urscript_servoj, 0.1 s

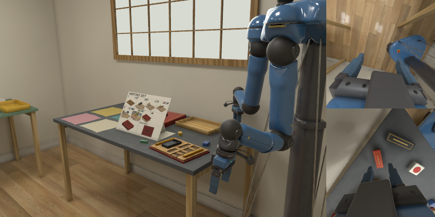R joints 84 11 90 0 -102 78, 126 -639 58, 1 0 -100, -30 95 0, 44. L joints 43 -12 128 9 -113 -67, 304 376 124, 14 -8 -99, -47 -88 1, 94. Torso joints 738. Base. Camera 371 1326 654, 14 -96 -25, -99 -14 -2
servoj([1.4651, 0.1964, 1.5779, 0.0064, -1.7758, 1.3697]) # right
rq_move(137) # right
servoj([0.7446, -0.2065, 2.2276, 0.1657, -1.9691, -1.1658]) # left
rq_move(0) # left
set_torso([0.738])
set_base([0.000, 0.000, 0.0000])

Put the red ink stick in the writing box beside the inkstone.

servoj([1.4650, 0.2047, 1.5643, -0.0031, -1.7726, 1.3799]) # right
set_base([0.000, 0.000, 0.0004])
